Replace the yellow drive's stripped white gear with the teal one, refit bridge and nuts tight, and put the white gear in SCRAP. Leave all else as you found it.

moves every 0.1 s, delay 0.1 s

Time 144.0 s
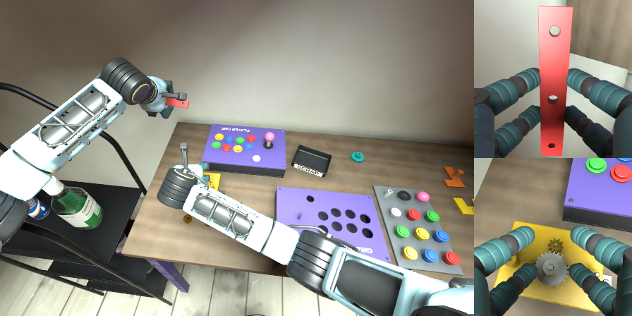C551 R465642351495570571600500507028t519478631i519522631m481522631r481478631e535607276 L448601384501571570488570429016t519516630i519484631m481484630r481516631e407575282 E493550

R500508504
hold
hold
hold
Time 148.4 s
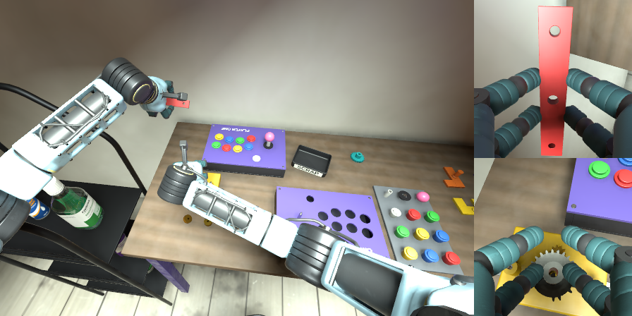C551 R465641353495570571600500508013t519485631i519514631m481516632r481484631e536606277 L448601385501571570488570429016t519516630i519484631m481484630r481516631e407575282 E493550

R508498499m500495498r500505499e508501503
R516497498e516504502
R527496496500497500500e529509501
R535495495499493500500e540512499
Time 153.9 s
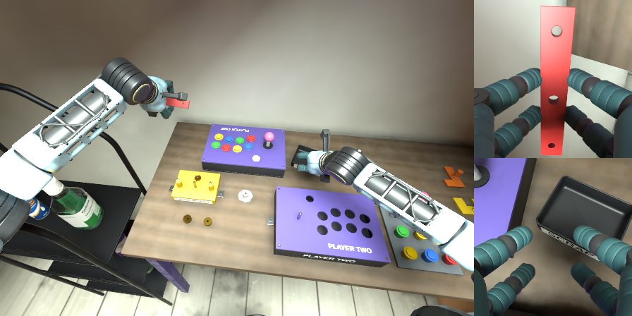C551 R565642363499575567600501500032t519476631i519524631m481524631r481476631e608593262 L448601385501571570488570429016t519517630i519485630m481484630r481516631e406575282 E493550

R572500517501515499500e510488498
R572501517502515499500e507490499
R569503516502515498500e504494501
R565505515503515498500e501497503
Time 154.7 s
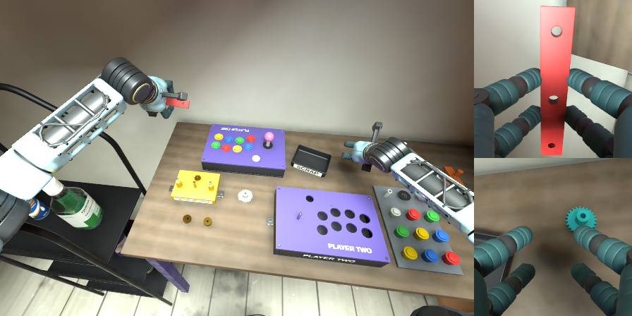C551 R605645372521572566595500470032t519476631i519524631m481524631r481476631e610589262 L448601385501571570488570429016t519517630i519485630m481484630r481516631e406575282 E493550

R519503503503509499500
hold
hold
hold
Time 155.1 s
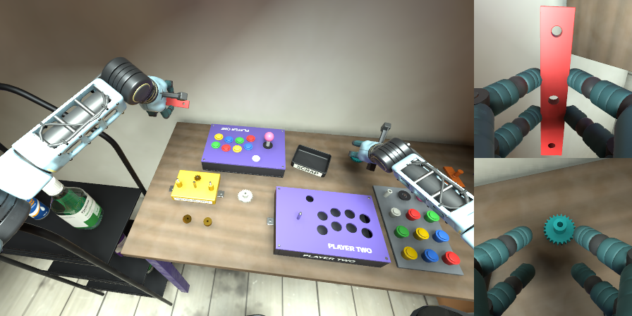C551 R610646373526570566593500463032t519476631i519524631m481524631r481476631e609591263 L448601385501571570488570429016t519517630i519485630m481484630r481516631e406575282 E493550

hold
hold
hold
R499498499
R498498499
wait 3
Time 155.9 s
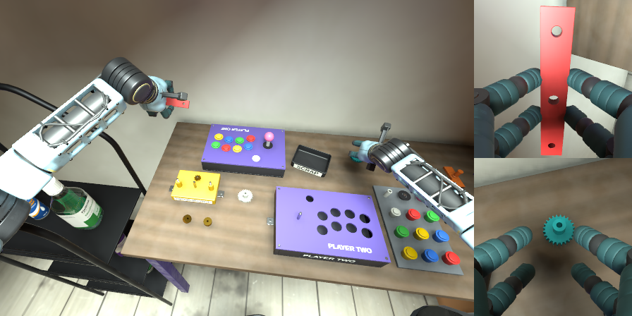C551 R610646373526570566593500463032t519476631i519524631m481524631r481476631e609591263 L448601385501571570488570429016t519517630i519485630m481484630r481516631e406575282 E493550

hold
R502502503500499500500
R506506509500498500500
R510512516500497500500
R513517522500497500500
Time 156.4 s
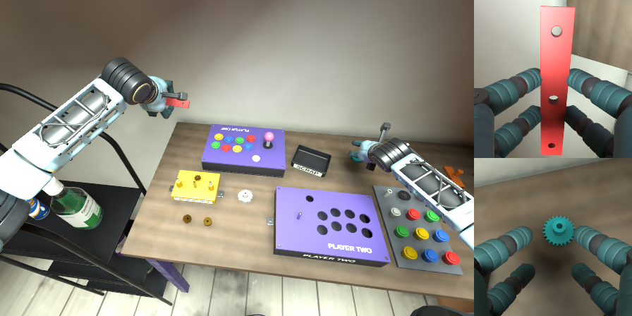C551 R611647375526570566593500464032t519476631i519524631m481524631r481476631e608592265 L448600385501571570488570429016t519517630i519485630m481484630r481516631e406575282 E493550

R515520526501497501500
R516523528501497501500
R515523526 Li500521490m500523488r500477489
R512521522501498500500
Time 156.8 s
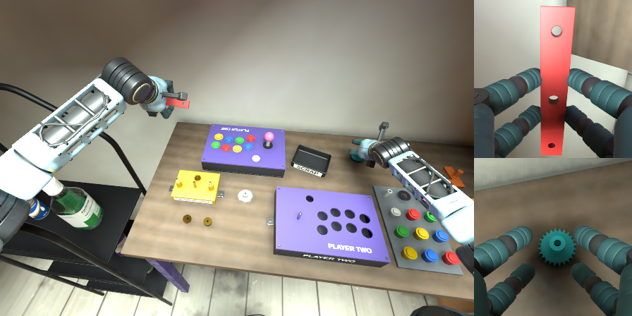C551 R616654383523570567594501467032t519476631i519524631m481524631r481476631e600594274 L448601385501571570488570429016t519517630i519485630m481484630r481516631e406575282 E493550

R508517516
R504513510
R502509506
R500507503t500505500i500495500m500495500r500505500
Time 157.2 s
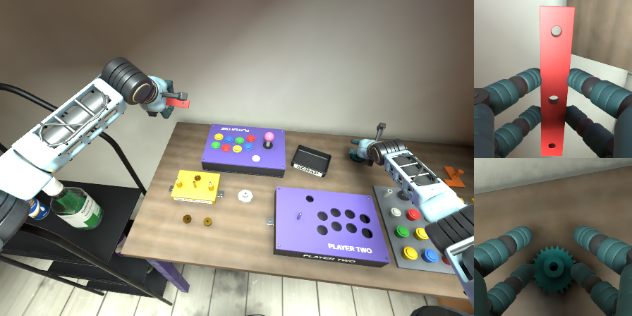C551 R619660389522570568595502468032t519476631i519524631m481524631r481476631e594593281 L448601384501571570488570429016t519517630i519485630m481484630r481516631e406575282 E493550

R500504501500499499500
R499501500500499498500t500505500i500495500m500495500r500505500
Rt500505500i500495500m500495500r500505500
R499499498t500504500i500495500m500495500r500505500
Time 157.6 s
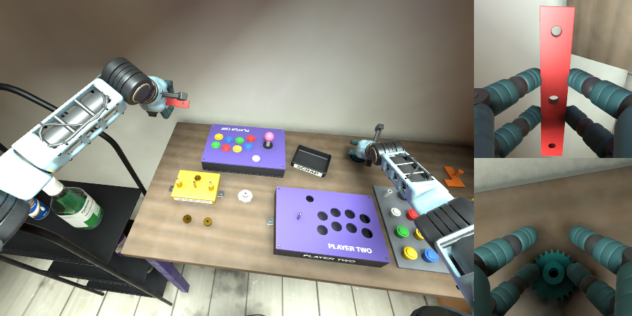C551 R619661390522570568595501469022t519481631i519519631m481519631r481481631e592593283 L448601384501571570488570429016t519517630i519485630m481484630r481516631e406575282 E493550

Rt500504499i500493498m500492498r500508498
Rt500514494i500479490m500478490r500522490
Rt500521489i500469481m500467480r500533480
Rt500515492i500477487m500470483r500529483
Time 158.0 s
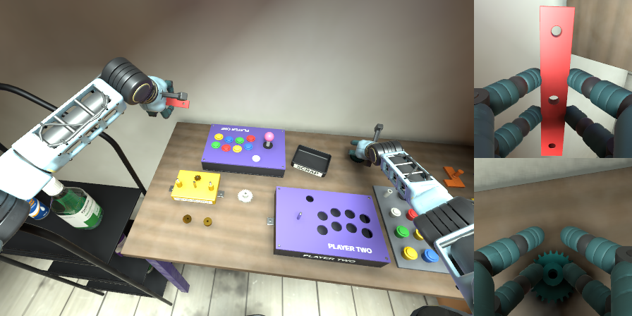C551 R619662390522570568595500469000t519492628i519506626m481515631r481485630e592593283 L448601385501571570488570429016t519517630i519485630m481484630r481516631e406575282 E493550

Rt500492504i500511506m500501501r500499501
Rt500491505i500512506r500490505
R499498498t500492504m500510504r500490504
R499497498
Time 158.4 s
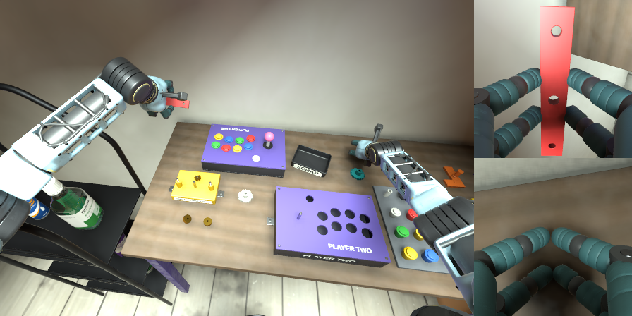C551 R619662390522570568595500469009t519486631i519512630m481512630r481488630e592593283 L448600385501571570488570429016t519517630i519485630m481484630r481516631e406575282 E493550

Rt500499500r500498501
Rm500501500
Rt500501500
hold
hold
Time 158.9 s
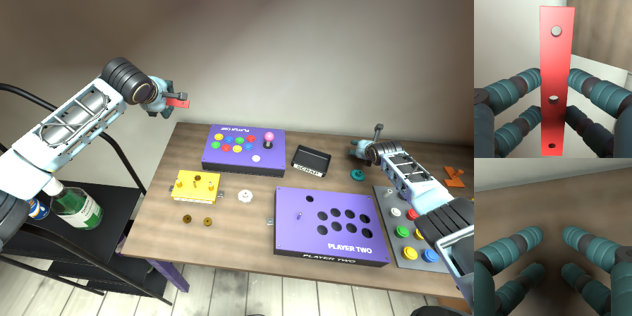C551 R619661390522570568595500469014t519485631i519515631m481515631r481485631e592593282 L448601385501571570488570429016t519517630i519485630m481484630r481516631e406575282 E493550

hold
R499498498
R499494498
R499490498
R499483498
R499477498
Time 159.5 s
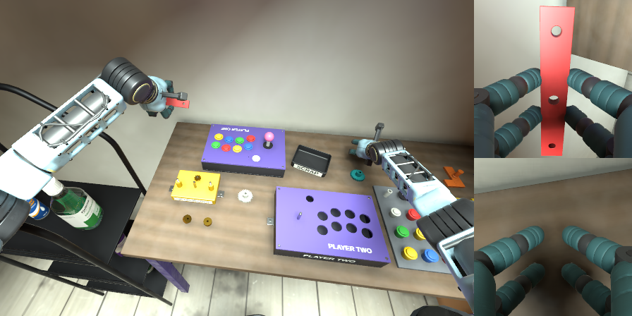C551 R619659390522570568595500469014t519485631i519515631m481515631r481485631e594593281 L448601385501571570488570429016t519517630i519485630m481484630r481516631e406575282 E493550

R499475498
R499476498
R499482499500499500500
hold
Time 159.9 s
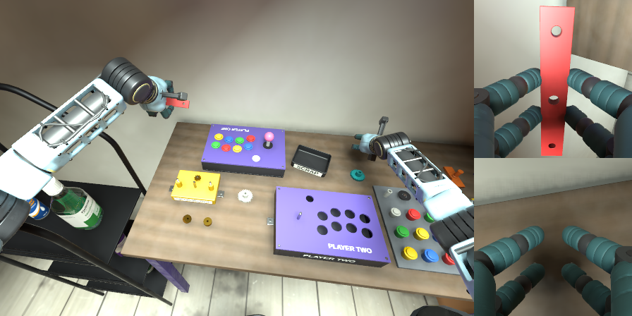C551 R619652390522570568595500469014t519485631i519515631m481515631r481485631e598592279 L448600385501571570488570429016t519517630i519485630m481484630r481516631e406575282 E493550

R499495498
hold
hold
hold
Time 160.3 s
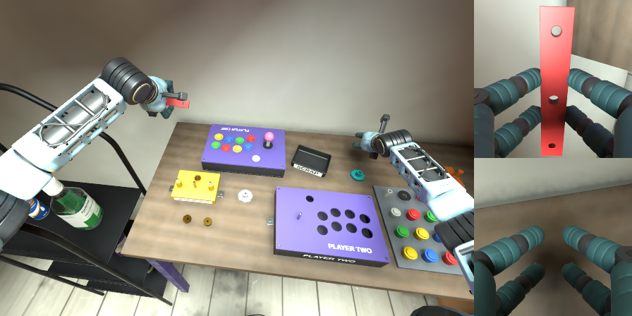C551 R619651389522570568595500470014t519485631i519515631m481515631r481485631e598592278 L448601385501571570488570429016t519517630i519485630m481484630r481516631e406575282 E493550

R497499493500501500500t500494500i500505500m500505500r500495500e505498496
R495499486t500490500i500509500m500509500r500491500e510500489
R492499477500502500500e515501480
R490499469500502500500e518502473
R487500462500503500500e521501468
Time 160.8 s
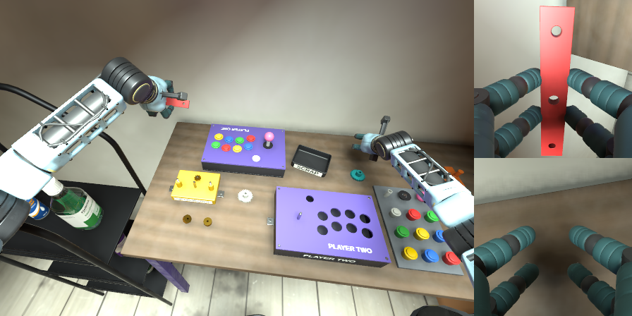C551 R617651385523570568595500468030t519476631i519523631m481523631r481477631e603592272 L448601384501571570488570429016t519517630i519485630m481484630r481516631e406575282 E493550

R485501458
R485501458500502500500
R486500460500502500500
R488500466500502500500
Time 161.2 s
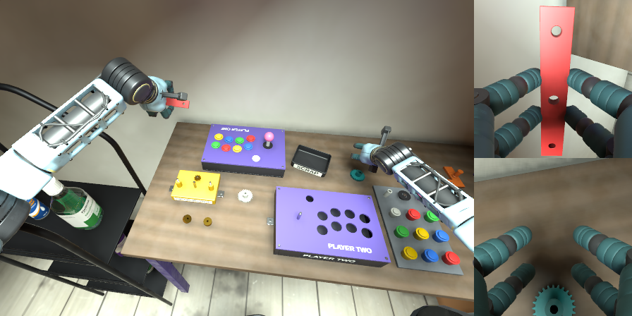C551 R613652373524570567594500466032t519475631i519524631m481524631r481476631e609591262 L448600385501571570488570429016t519517630i519485630m481484630r481516631e406575282 E493550

R490500473500502500500
R494499482
hold
hold
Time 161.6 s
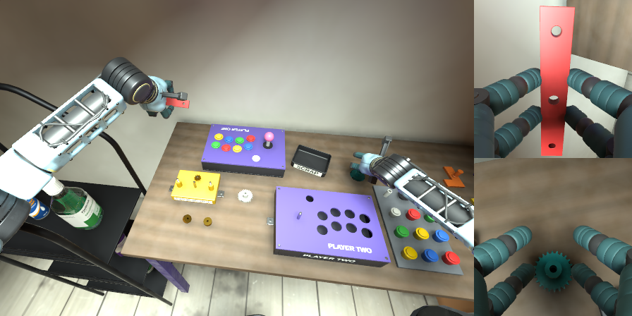C551 R611652365526570567593500464032t519475631i519524631m481524631r481476631e612590257 L448600385501571570488570429016t519517630i519485630m481484630r481516631e406575282 E493550

R499499498 Li500521491m500522489r500476488
hold
hold
hold
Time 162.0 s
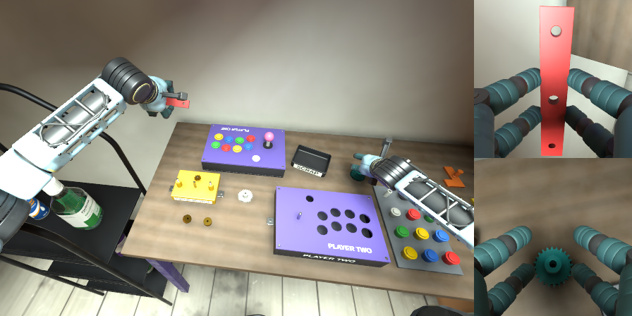C551 R610652365526570567593500464032t519475631i519524631m481524631r481476631e612590257 L448600385501571570488570429016t519517630i519485631m481484630r481516631e406575282 E493550

hold
R499500499
hold
hold
R500499499
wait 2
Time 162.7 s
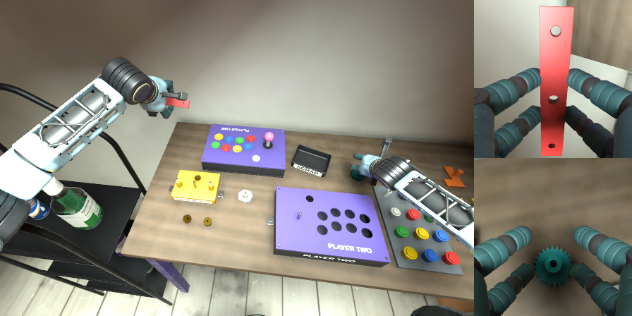C551 R610652365526570567593500464032t519475631i519524631m481524631r481476631e612590257 L448600385501571570488570429016t519517630i519485631m481484630r481516631e406575282 E493550

R500505500500501501500
R500511501500502501500
R501517503
R501519505501502501500
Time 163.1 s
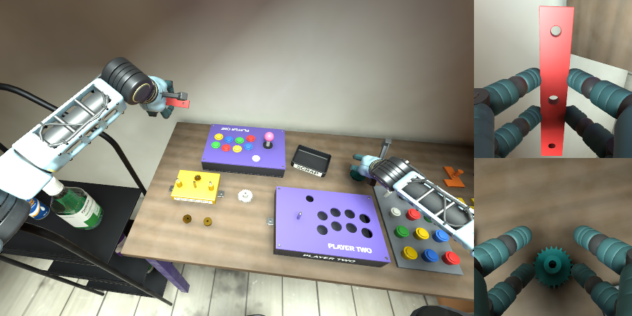C551 R611655366526570566593501463032t519475631i519524631m481524631r481476631e610592257 L448600385501571570488570429016t519517630i519485631m481484630r481516631e406575282 E493550

R502517505
R501513505
R501509503500500500500
R501506502t500506500i500495500m500495500r500506500
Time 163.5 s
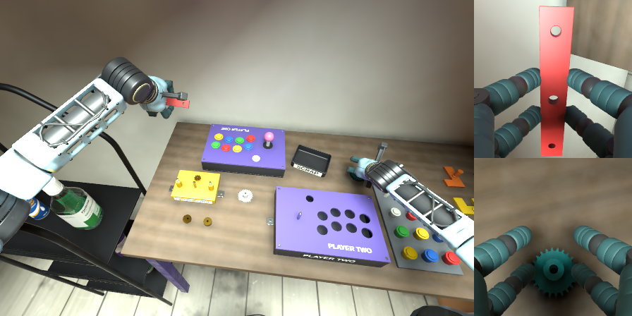C551 R612660367526570566592501462032t519475631i519524631m481524631r481476631e607595259 L448600385501571570488570429016t519517630i519485631m481484630r481516631e406575282 E493550

R500503501500499499500
Rt500506500i500495500r500506500
R499500500500499499500t500505500i500495500m500495500r500506500
R499499499500499499500i500495500
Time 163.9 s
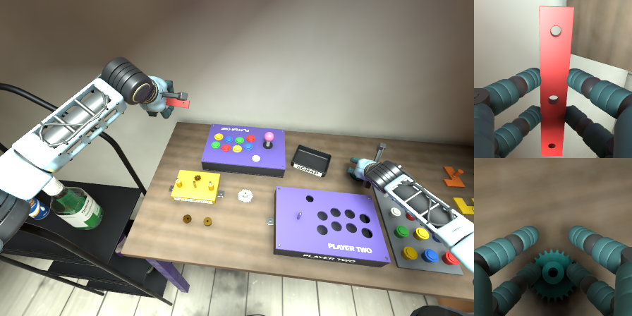C551 R612661368526570566593501463020t519483631i519519631m481519631r481483631e606596260 L448601385501571570488570429016t519517630i519485631m481484630r481516631e406575282 E493550

Ri500499500m500499500r500502500
Rt500506497i500492497m500492497r500509496
Rt500501500i500499500m500497500r500501500
Rm500497500
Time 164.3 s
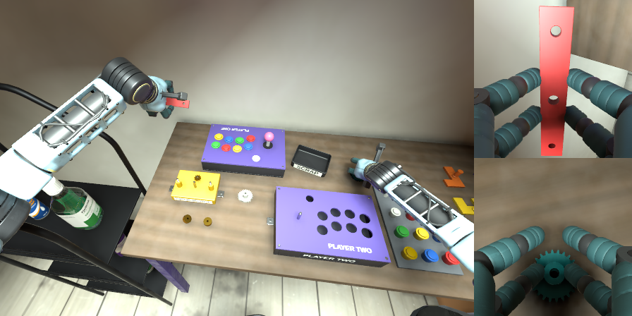C551 R612661368526570567593500463009t519487630i519513630m481517631r481485631e606596260 L448601385501571570488570429016t519517630i519485631m481484630r481516631e406575282 E493550

hold
Rm500496500
Rr500502499
R499495499
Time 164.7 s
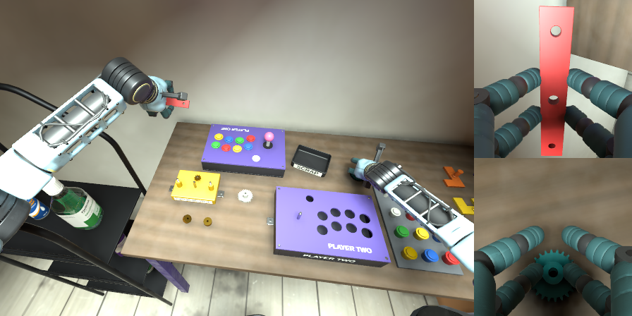C551 R612661368526570567593500463013t519485631i519515631m481516632r481484632e607596260 L448600385501571570488570429016t519517630i519485631m481484630r481516631e406575282 E493550

R499490499m500496499
R499483499e507491501
R500478499r500503499
R500475499
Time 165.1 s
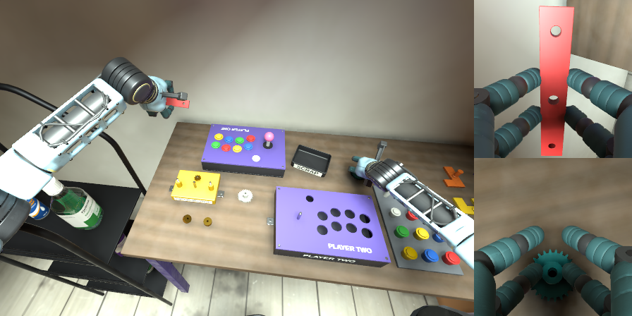C551 R612657368526570567593500463013t519485631i519515631m481515632r481483632e608594259 L448601385501571570488570429016t519517630i519485631m481484630r481516631e406575282 E493550

R500476499r500504499
R499482499
Rr500504498
Rr500505498
